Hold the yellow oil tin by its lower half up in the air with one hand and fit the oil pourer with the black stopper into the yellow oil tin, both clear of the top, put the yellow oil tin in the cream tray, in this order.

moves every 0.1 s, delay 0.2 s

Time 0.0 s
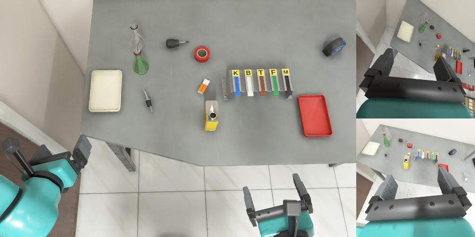C569 R547659280492540591593470521094 L433664302504556583595471515094

hold
R499504502499500500500 L502503504499500500500
R497509506498501500500 L506508511497500501493
R494518511497503499500 L511516520494501502500
R492526516495504498500 L516523528492501502495
R490532520494504498500 L519529534491501502500
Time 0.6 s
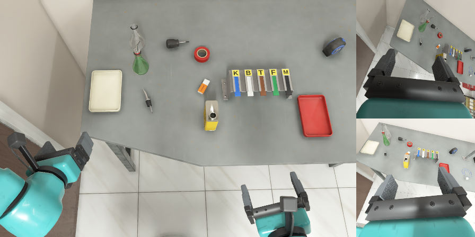C569 R546663283494542591593470520094 L436668307503560580595474516087

R489535522495505498500 L520530536491501503495
R488537524497505497500 L521531537491501503500
R488537524498505497500 L522531537492501503494
R488536523499505498500 L521530536493500503500
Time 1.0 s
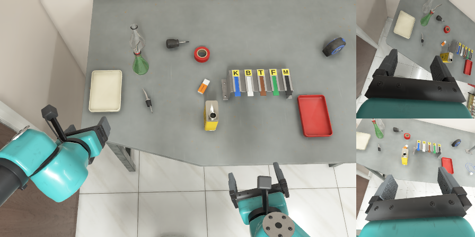C569 R541678292502548587593468516094 L444681323502570571596480518077

R488537524500504499500 L521530537493500503495
R488535523501503501500 L520529536494500503500
R488536523502503502500 L520530538495499503495
R488536523504503503500 L521530537496499503500
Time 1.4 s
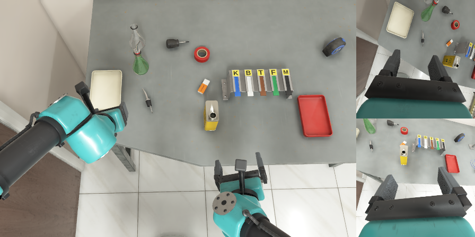C569 R536694303507549587594468510094 L453694339499578563597486519066

R487536524504502504500 L521530538496499503495
R488536524505501506500 L521530537496498502500
R490537524505501508500 L520531537496498502495
R492538523505502510500 L517534535496498503500
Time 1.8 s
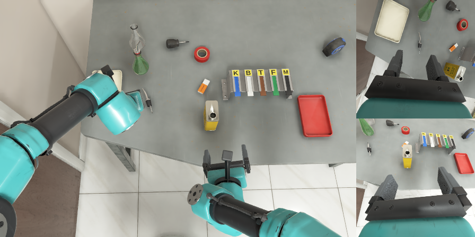C569 R530710314507544590596473506094 L462707355494582557597491522056

R494537521505502512500 L513538530496497503495
R495536520504501513500 L509542525496497502500
R497533518503501512500 L505543520495497502500
R499527514503501509500 L501536514496497502500
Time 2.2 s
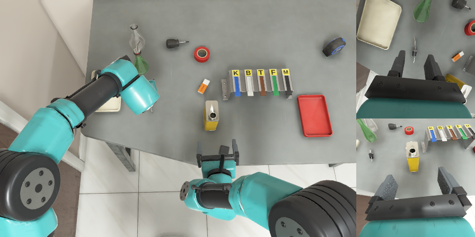C569 R527726323501539592599490503094 L469724369489585551596497527046

R500518509502501505500 L500525508497498501500
R500510505500501502500 L499514503
L499506501499500500497
L499500500500500500497
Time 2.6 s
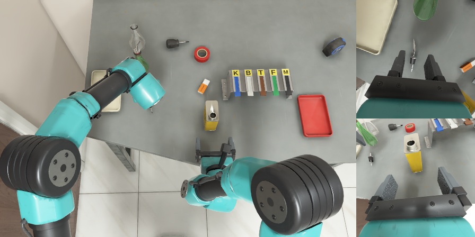C569 R526735328499537593600500501094 L469736373486587546595500530046

hold
L500500500
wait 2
R500501501500500501494 L500500500500500500497
R500504506 L500505502
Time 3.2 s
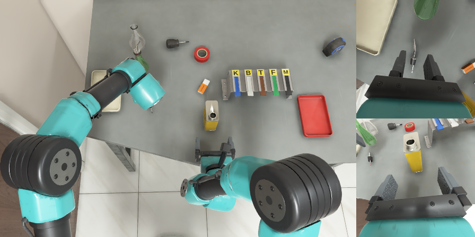C569 R526735328499537593600499501094 L469736373486587546595500530043

R500507512500500500481 L499511504500501500492
R499513520500499500500 L499518506
R499516526500499500489 L499521506500501500496
R499516528500499500500 L499521506
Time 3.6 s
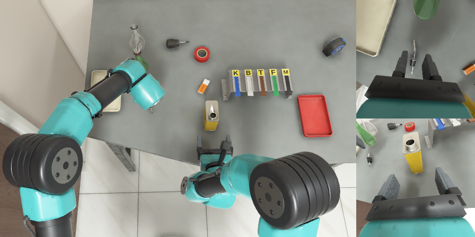C569 R526737332499537593600500501075 L468739375486587547596500529032

R500514527 L499517506
R500512524 L499514504
R499509521 L498511503
R499506517 L499509503
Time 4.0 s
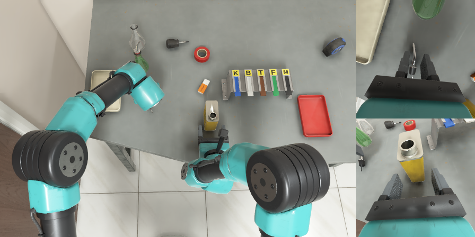C569 R526744344497537593600500503068 L468747377487588546596500528028

R500502512 L500508503
R500500506 L500504502
R500500502
hold
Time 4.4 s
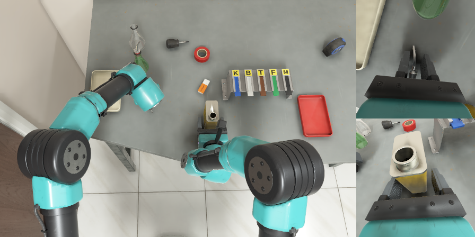C569 R526746350498537593600500503068 L467751378486588546596500528028

hold
R500500500500500500460 L500500500500500500472
R500500500500500500460
R500500500500500500460
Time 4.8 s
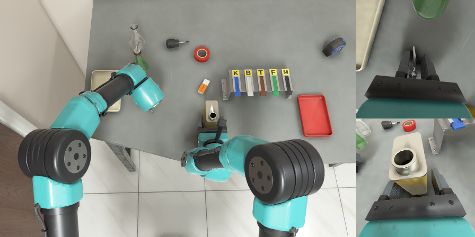C569 R526746350498537593600500503065 L467751378486587547596500528026

R500500500500500500460
R500500500500500500460
R500500500500500500490
R500500500500500500490
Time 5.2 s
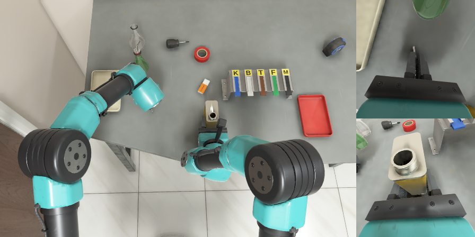C569 R526746351498537593600500503042 L467751378486587546596500528006

R500500500500500500490
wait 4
R500493499 L500491500501500500500
R499485498 L500481501502500500500
R497474498500499500500 L500467501504501500500
R494468500500498500500 L500458501506502498500
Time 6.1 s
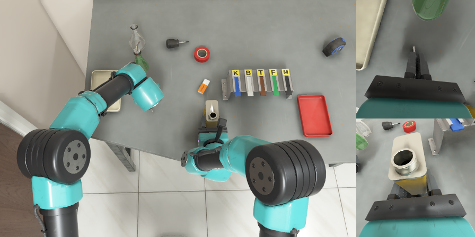C569 R526742350497537593600500503041 L467747379486587548596499528006

R485465503500496501500 L501452501510506495500
R474468507500494500500 L501453502513512493500
R466475511500492500500 L501455501515516491500
R460483514500490500500 L500458499517517489500
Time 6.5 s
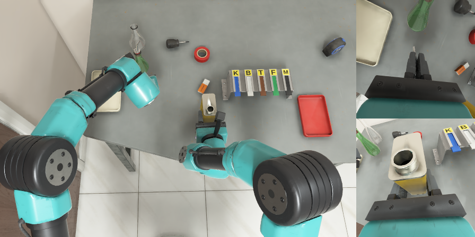C569 R519728351492537593600500508041 L468728379497579561598490518006

R459487516501489500500 L499460496518517489500
R458489516501489500500 L497460493518518490500
R460490514500489501500 L495462491518516491500
R463491513500490500500 L493465490517514491500
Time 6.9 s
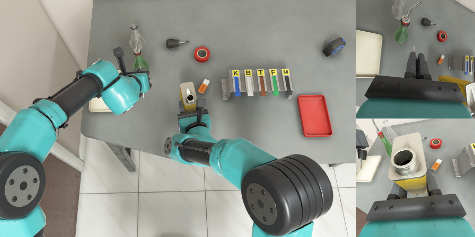C569 R501722358478536591597500524041 L468709377525560576596475488006

R462490514500490500500 L492464487519514491500
R460491515500490500500 L491464485520514491500
R460490514500490500500 L489462483521514491500
R465491513500491501500 L489462483522514491500
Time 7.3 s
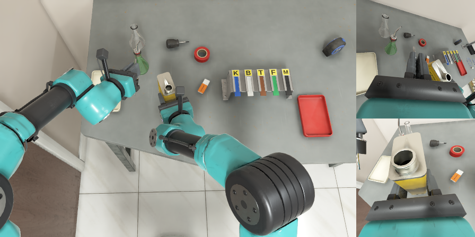C569 R484718364465537586592500538041 L464693372548533581587471461006

R473493510500492501500 L489462483523513491500
R482496506500495500500 L488463483523513491500
R492497503500498500500 L492464484523512492500
R497499501 L497466486523512492500
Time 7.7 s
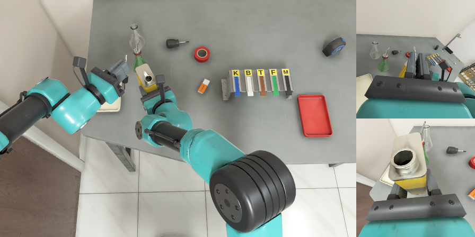C569 R472715368455537582588500548041 L460677364566499575574478436006

R500500500 L509477494522513492500
L522491503521514492500
L529504509515512494500
L527511511509509496500
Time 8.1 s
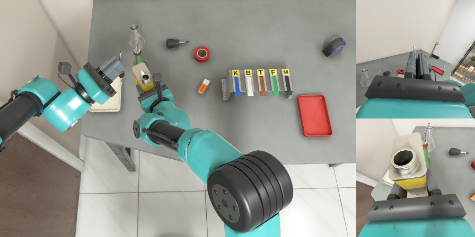C569 R471715368455537581588500548041 L463666361577469556558495418006

L522512511504506497500
L517510509502503499500
L511506506
hold
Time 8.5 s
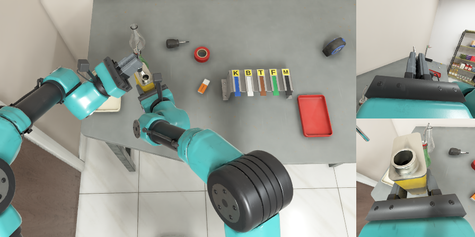C569 R471715368455537581588500548041 L473671365580461545549501413006

L500501500
hold
hold
L501504501
L503509502499500501500
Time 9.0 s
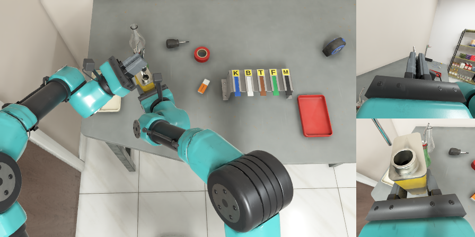C569 R471715368455537581588500548041 L474671366581462545549501413006

L503514502
L501516500
L499517499
L499515499
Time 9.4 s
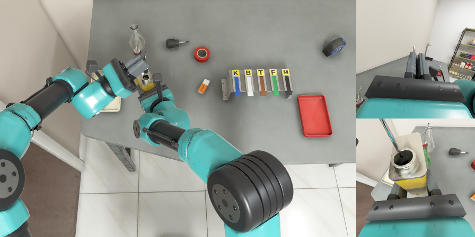C569 R471715368455537581588500548041 L475677366581463546549501413006

L500510500
L500504500
hold
hold
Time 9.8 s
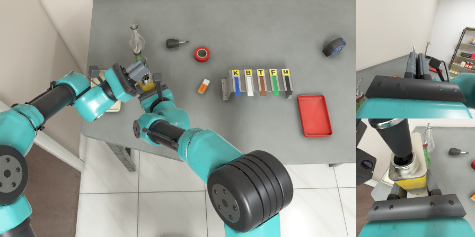C569 R471715368455537581588500548041 L475681366581463545549501413006

L500501498
L500502497500500501500
L499506498
L499510500
L500511500
